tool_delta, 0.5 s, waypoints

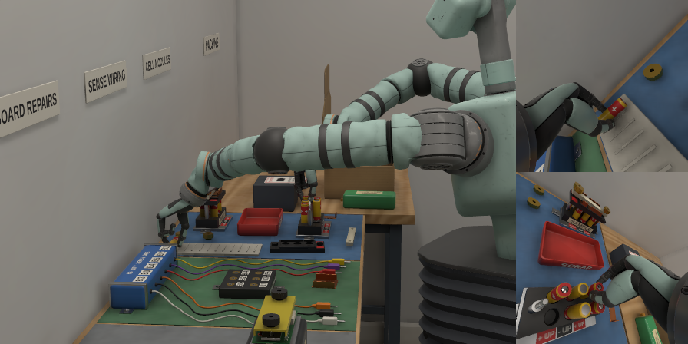R 110 510 2078, 1 100 -1, -65 1 76, 6, tips 14 26 104, 14 52 105, 5 37 53. L -207 569 1905, 0 100 0, 99 0 -12, 6, tips 13 -26 104, 14 -51 105, 5 -37 58. Base. Camera 588, 0 21 98, 100 2 0

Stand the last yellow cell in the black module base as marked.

R500500505500500500494t499500500i500499500m500500500 L500503482500501500494t501489496i501510496m500500496 B500500500
